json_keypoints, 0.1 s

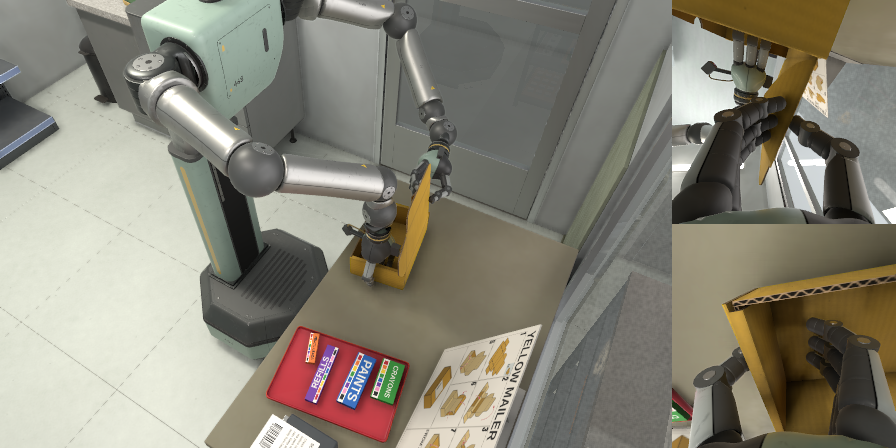R 571 -141 861, 1 -1 -100, -7 100 -1, 53, tips 0 -35 145, 23 33 147, 0 36 147, -23 34 147. L 611 53 984, 24 -97 -9, 95 25 -19, 11, tips 0 14 142, 23 -7 144, 0 -15 144, -23 -22 145. Base. Camera 888 -810 1934, -35 54 -77, 86 52 -3
{"right": {"points": [569.9, -139.0, 981.3, 573.1, -177.0, 861.8, 568.1, -104.0, 860.9], "thumb": [0.0, -34.5, 144.8], "index": [23.0, 33.5, 146.8], "middle": [0.0, 36.4, 146.9], "ring": [-23.0, 34.1, 147.0]}, "left": {"points": [582.5, 169.4, 994.2, 625.8, 57.2, 981.0, 596.7, 49.5, 986.9], "thumb": [0.0, 13.9, 141.9], "index": [23.0, -7.2, 144.0], "middle": [0.0, -14.5, 144.1], "ring": [-23.0, -22.4, 145.1]}, "base": [0.0, 0.0, 0.000]}

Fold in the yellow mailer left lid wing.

{"right": {"points": [567.8, -138.3, 969.3, 570.6, -178.5, 851.0, 565.9, -109.2, 847.8], "thumb": [0.0, -34.9, 144.4], "index": [23.0, 38.2, 148.6], "middle": [0.0, 33.3, 147.8], "ring": [-23.0, 34.9, 147.9]}, "left": {"points": [573.6, 206.3, 992.6, 623.1, 96.3, 975.0, 582.2, 85.1, 983.5], "thumb": [0.0, 21.8, 142.3], "index": [23.0, -18.8, 145.0], "middle": [0.0, -23.1, 145.1], "ring": [-23.0, -29.3, 145.6]}}
